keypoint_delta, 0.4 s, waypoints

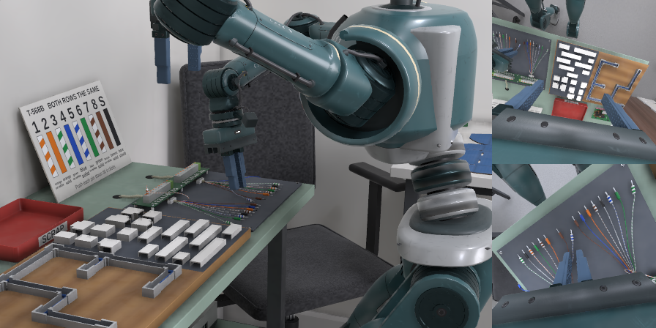R -15 539 1619, 16 98 -15, -67 0 -75, 11. L -108 250 1339, 0 100 0, -35 0 -94, 110. Base. Camera 1376, 0 29 96, 100 -1 0

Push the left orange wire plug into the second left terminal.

R452497488574462468582463461 L500500500 B500500500
